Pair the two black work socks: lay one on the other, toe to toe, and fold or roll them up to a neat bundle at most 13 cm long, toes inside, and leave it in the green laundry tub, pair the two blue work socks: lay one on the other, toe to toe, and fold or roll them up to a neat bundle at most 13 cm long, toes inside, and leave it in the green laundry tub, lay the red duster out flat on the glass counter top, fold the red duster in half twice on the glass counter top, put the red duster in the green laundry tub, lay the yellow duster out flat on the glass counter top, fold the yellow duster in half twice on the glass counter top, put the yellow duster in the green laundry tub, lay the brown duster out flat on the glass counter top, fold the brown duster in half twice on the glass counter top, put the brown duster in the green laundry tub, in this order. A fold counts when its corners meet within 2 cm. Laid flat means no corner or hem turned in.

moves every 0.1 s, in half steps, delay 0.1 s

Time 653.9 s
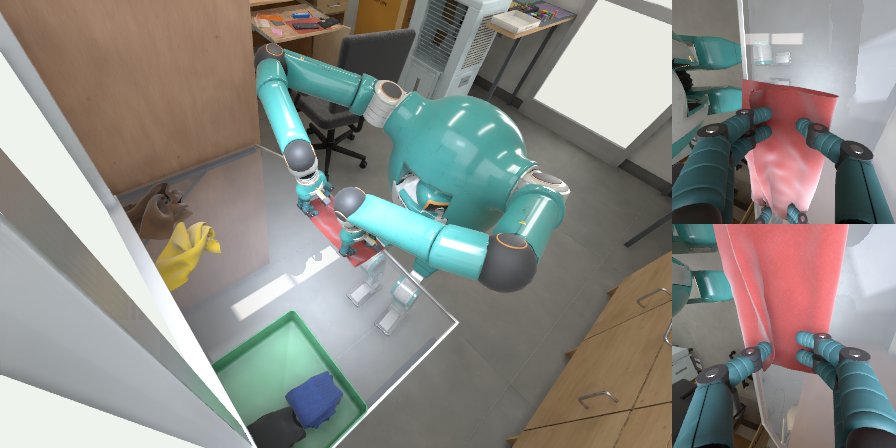C551 R509676408526594521427533440026t500478646i512521647m488521647e470604464 L537676374525594522428534440026t500522645i512479647m488479647e579600317

hold
R501502501m500503501 L501504501
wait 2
Ri500502501 Lt500503502
hold
R503504503 L504504501
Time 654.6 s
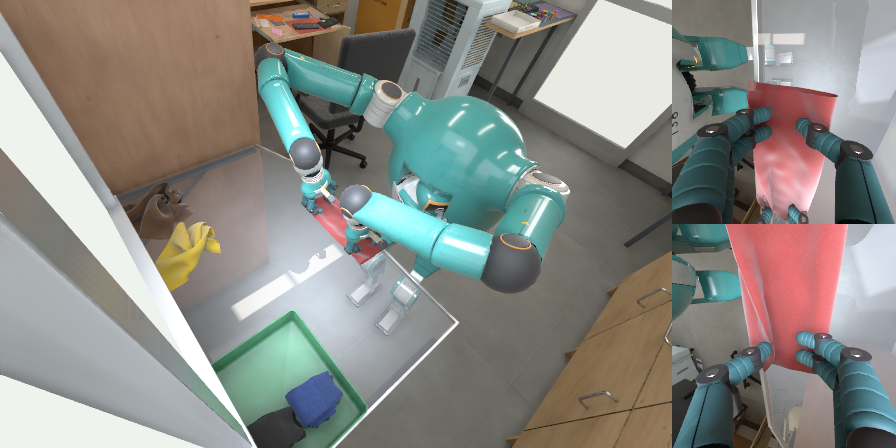C551 R511676410526594522427534440026t500478646i512521646m488521647e470604465 L540676375526594522428534440026t500522645i512479647m488479647e580600316

R513504510 L513504507
R521506515 L518504513t500504501
R523506517 L520504514
R521504515 L518504513
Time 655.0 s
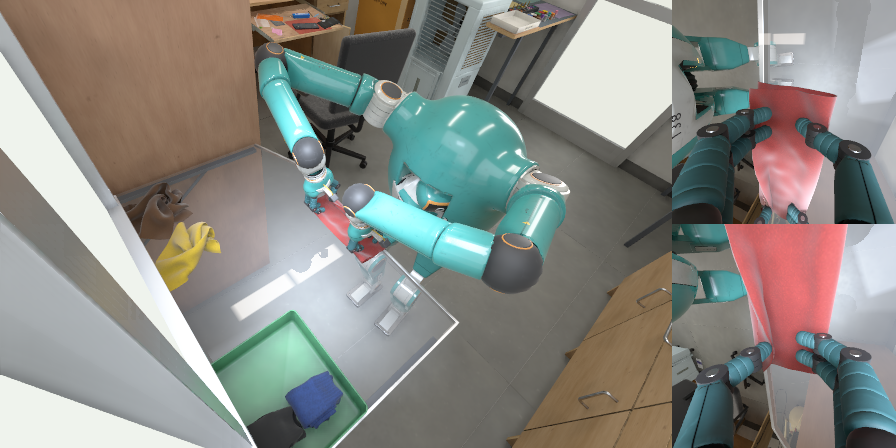C551 R514676412526594521427533440026t500478646i512521646m488520646e470604466 L542676377525594522428534440026t500522646i512479647m488479647e580599316

R521504515m500504501 L517504511
R520504517i500503501 L517504511
R520504517 L518504513
R516504513 L516504510
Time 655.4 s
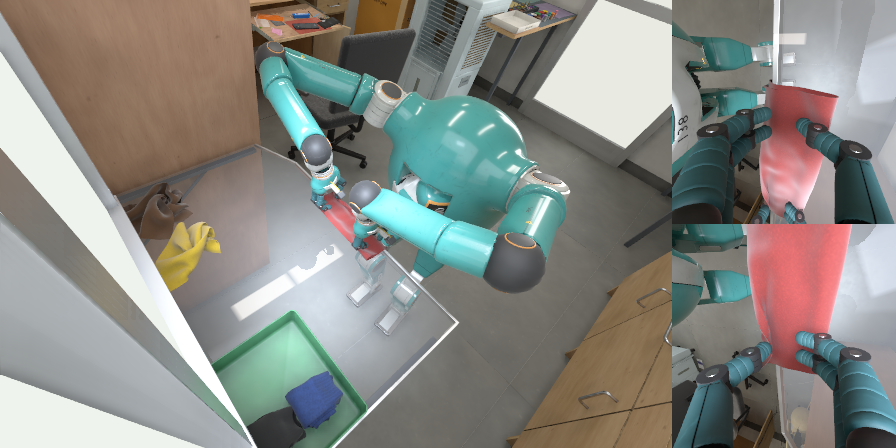C551 R518676415526594521427533440026t500478646i512521646m488521646e470604467 L545676379525594522428534440026t500522646i512479647m488479647e581598316

R510504507m500504501
L504504501
hold
hold
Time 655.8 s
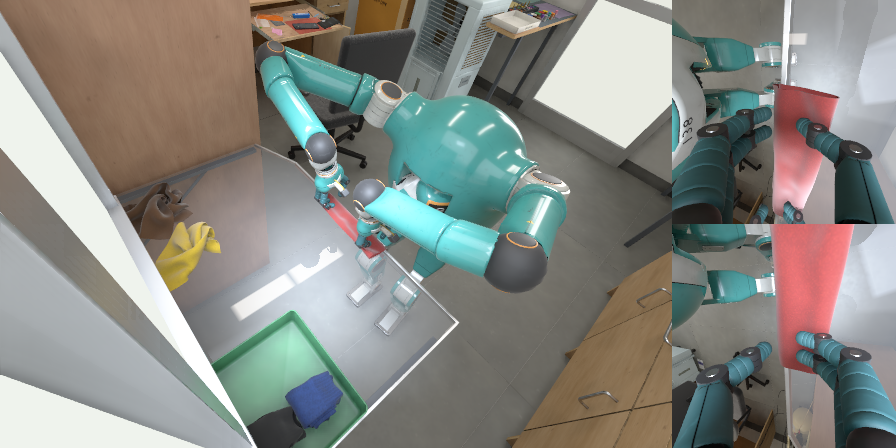C551 R520676416526594521427533440026t500478646i512521646m488521646e470604467 L547676380525594522428534440026t500522646i512479647m488479647e581598315

Lt500504500
hold
hold
Lt500503501
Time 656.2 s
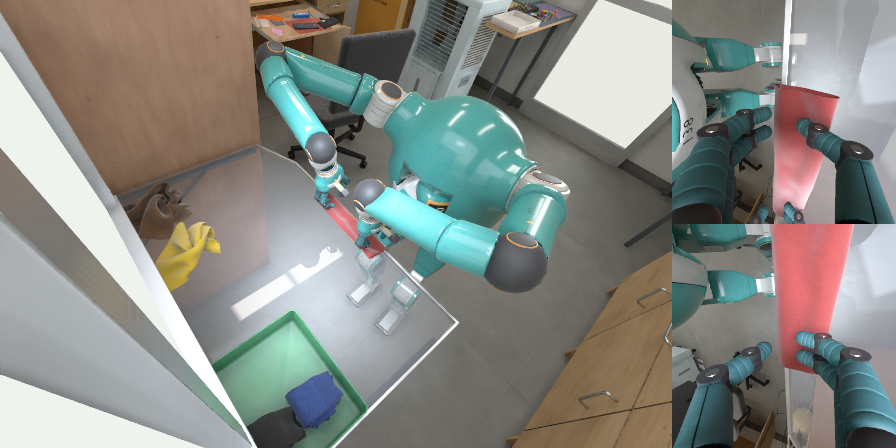C551 R520676416526594521427533440026t500478646i512521646m488521646e470604467 L547676380526594522428534440027t500523645i512479647m488479647e581598315

Ri500503502
hold
hold
hold
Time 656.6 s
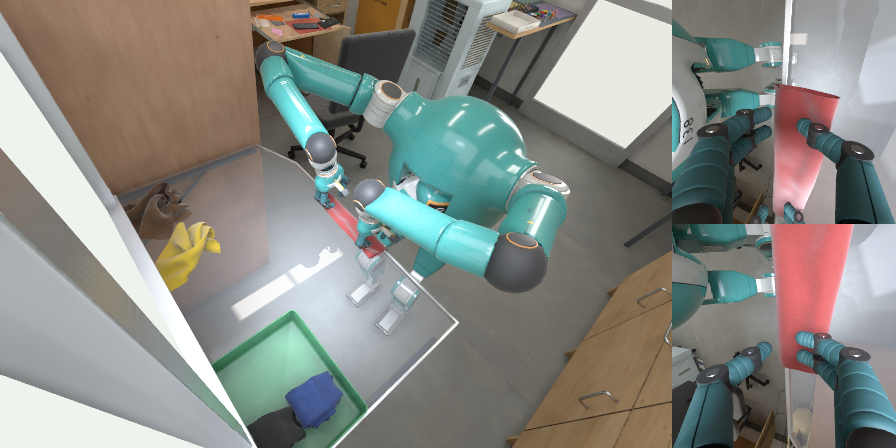C551 R520676416526594521427533440026t500478646i512521647m488521646e470604467 L547676380526594522428534440027t500523645i512479647m488479647e581598315

Ri500504501 Lt500502502
hold
hold
Rm500503502 Lt500503501
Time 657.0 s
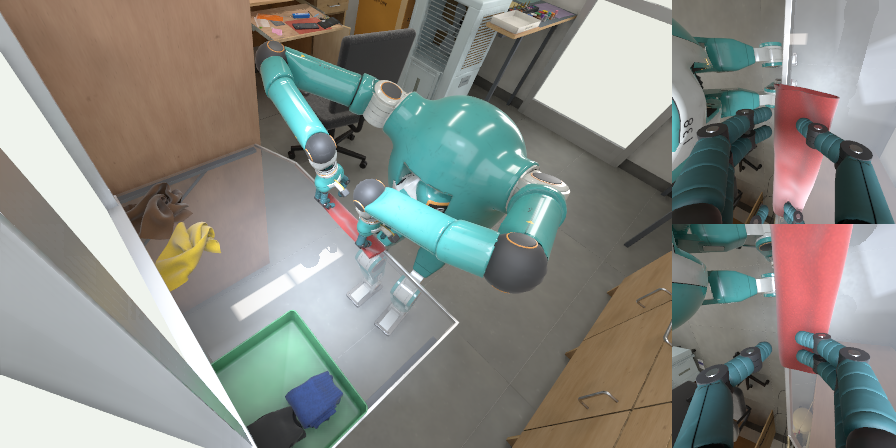C551 R520676416526594521427533440026t500478646i512520647m488521646e470604467 L547676380526594522428534440026t500522646i512479647m488479647e581598315

L500504500
R491506494i500504501 L494504494
R483506486 L484504487
R472504477i500505501 L474504480
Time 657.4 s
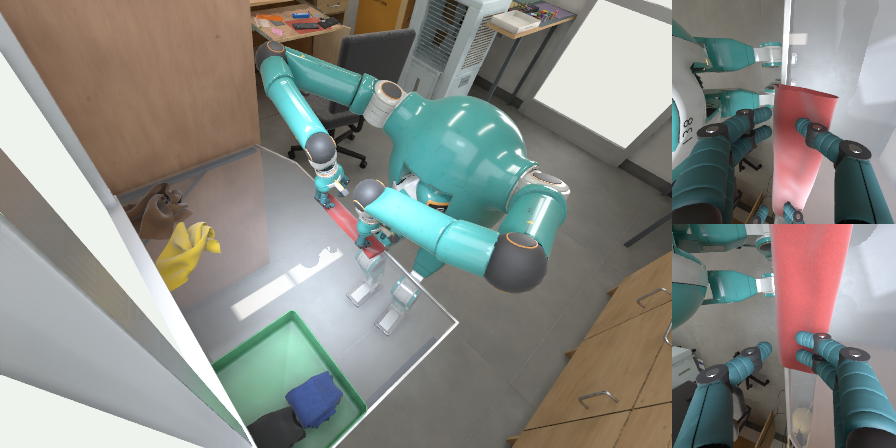C551 R520676416526594521427534440025t500478646i512520647m488520647e470604467 L547676380526594522428534440026t500521646i512479647m488479647e581598315

R465504470 L469504475
R463504469 L466504472t500504501
R463504469m500506501 L466504472
R463504469e500500480 L466504472t500505501
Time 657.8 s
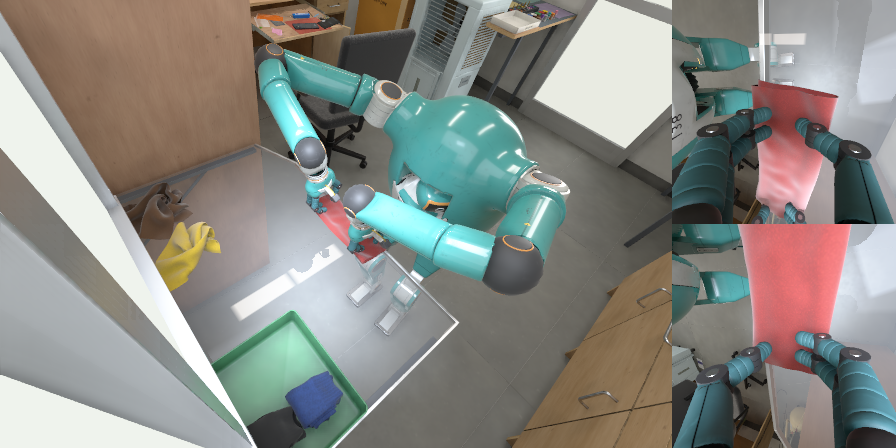C551 R512676409526594522428534440025t500478646i512521646m488520647e470605464 L540676374526594522428534440025t500521645i512479647m488479647e580600315

R462504470i500505501m500506501e500498480 L466504472e493504507
R462504470 L466502469e492504506
R460504469i500506502m500506502 L465502470t500507502e490504507
R462504468 L465504470t500505501e487510507
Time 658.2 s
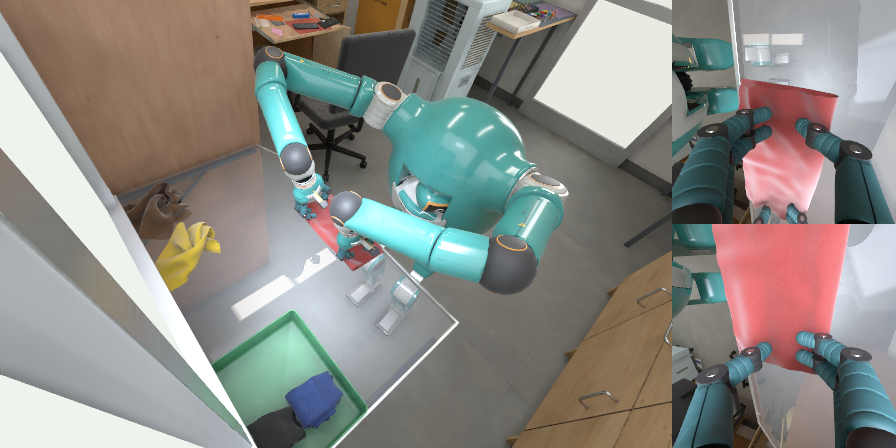C551 R506676404526594522428534440026t500478646i512521646m488521646e470605461 L534676369526594522428534440026t500522645i512479647m488479647e579601316

R462506468 L465504470
R462506468m500505501 L463504469
R459506468 L462504468
R459506468 L463504469
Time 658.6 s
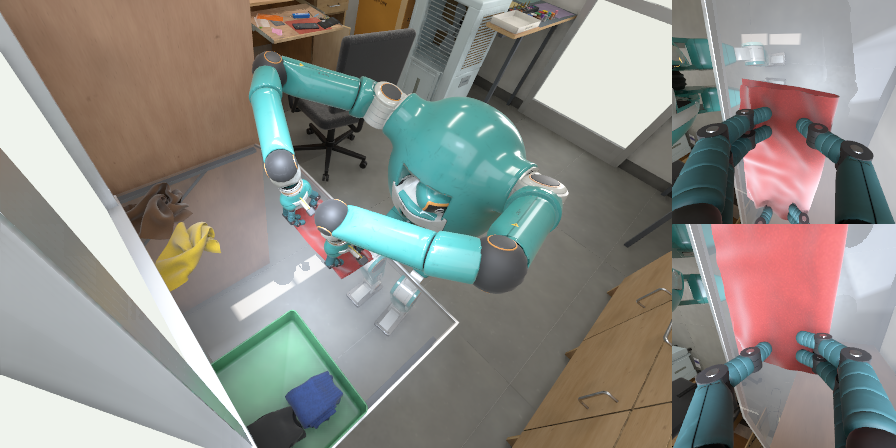C551 R498676397526594521428534440026t500478646i512521647m488521647e470606456 L526676363526594522428534440027t500522645i512479647m488479647e576603318

R459506468i500505502 L463504469
R462506468 L463504469
R460506469 L463504469
R467506473 L469504475
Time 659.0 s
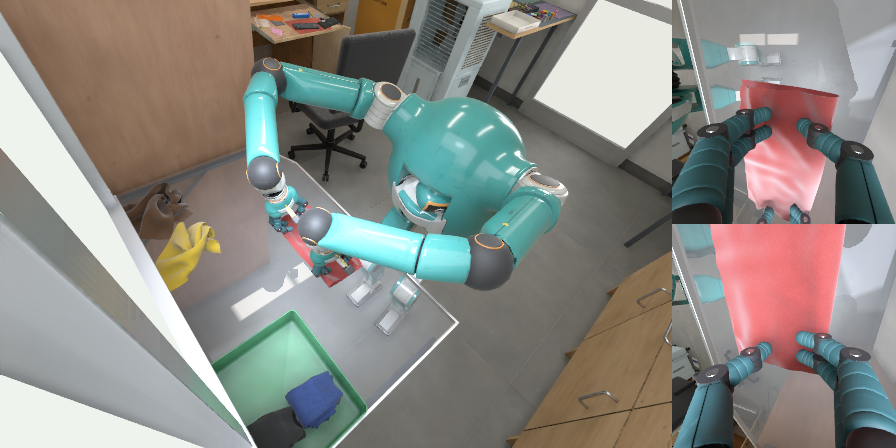C551 R489676389526594521428534440026t500478646i512521647m488521646e470608449 L518676355526594522428534440027t500523645i512479647m488479647e572607321

R474506480 L474504480
R484506487i500505501 L484504487
Lt500504502
hold
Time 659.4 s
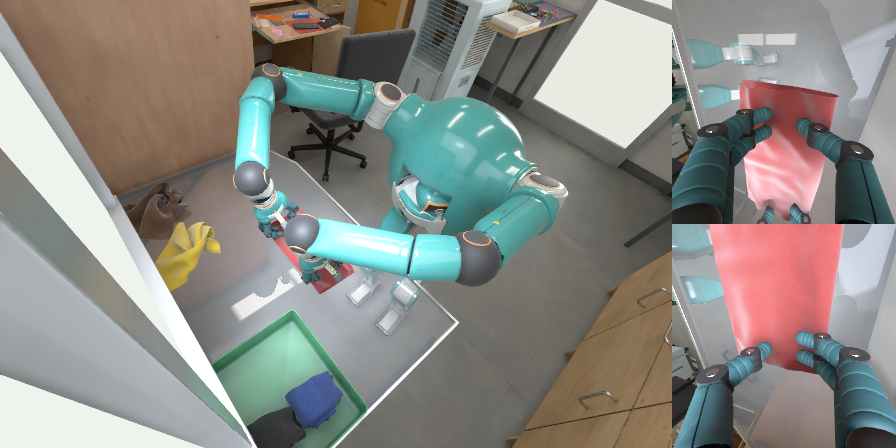C551 R484676386526594521428534440026t500478646i512521647m488521646e470609446 L514676352526594522428534440027t500523645i512479647m488479647e570608323

hold
R497494500 L499494499t500504501
R499482501e501486499 L499482499
R507470507496494504500m500502501e503476514 L494470497499504504500
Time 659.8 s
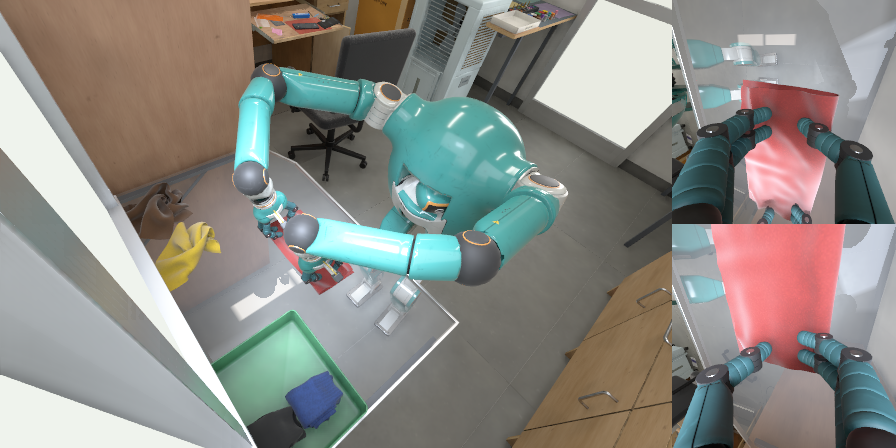C551 R484675386526594522428534440029t500478646i512524647m488524647e470609446 L513675352526594522428534440029t500525647i512479647m488479647e570608323

R516462516490488507500i500498500m500497500e503470528 L490462496494508509500t500498499
R520460520487484510500i500496499m500496499e502474538 L490460496494510511500t500496499
R518460518487484510500e502480538 L490462496494508511500
R517460517487486507500m500498499e504476535 L487460493494508511500
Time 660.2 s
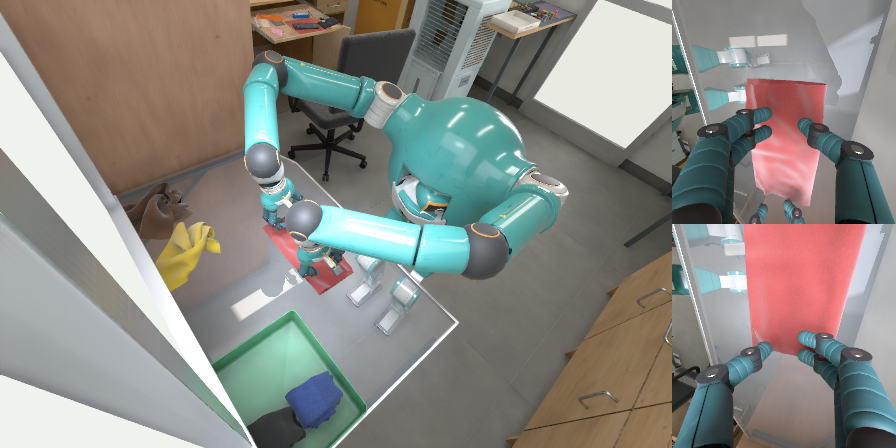C551 R487666389517597516432523430027t500478646i512522647m488522647e471602454 L511666351520597517422526443027t500523646i512479647m488479647e572601323

R517466517489486506500e504480535 L489466494493508510500
R511478511493490504500 L493476496496506507500
R504492504
hold
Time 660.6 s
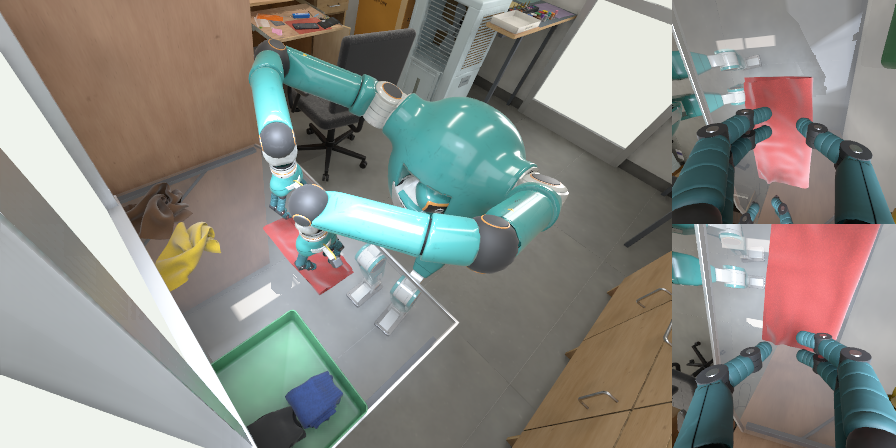C551 R490661392513599511437517424027t500478646i512521647m488521647e471599458 L510661350516598513419520446026t500522646i512479647m488479647e573598324

hold
hold
hold
R507502499496488501500 L493502504501514501500
R514504494494474503500 L487504507501526504500
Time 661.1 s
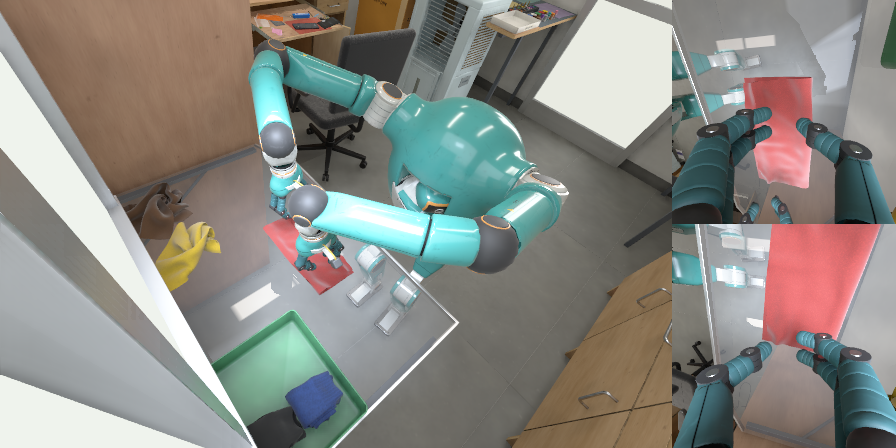C551 R490661392513598511437517424027t500478646i512521647m488521647e471599458 L509661350516598513419521446026t500522646i512479647m488479647e573598323

R517504494494470503500 L486506509503532506500
R518504496494470503500 L486506509503532506500
R518506496493468501500 L486504509503532506500
R517506494493468501500 L486504509501532507500
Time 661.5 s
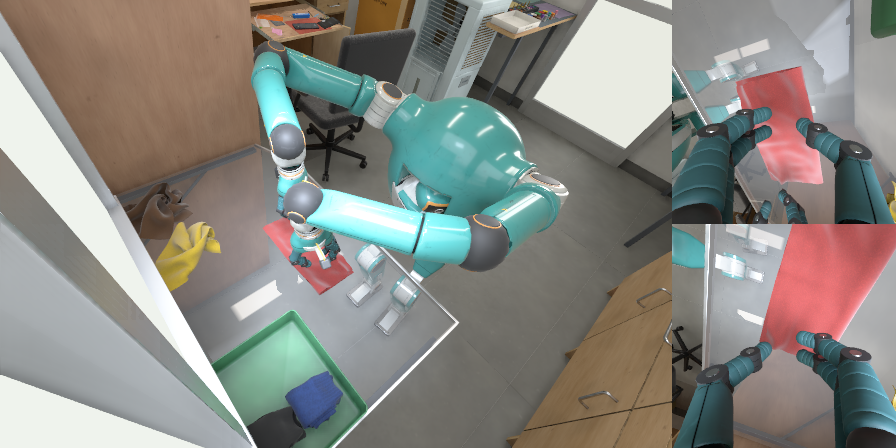C551 R494662390508599509456512411027t500478646i512521647m488521647e471600457 L506662351515598511407518468026t500522646i512479647m488479647e569600326

R517504494494470503500 L486506509503532508500
R517504494494470503500 L486506509504532507500
R517504494493470501500 L486504509503532506500
R518504496493468501500 L484504510503532506500
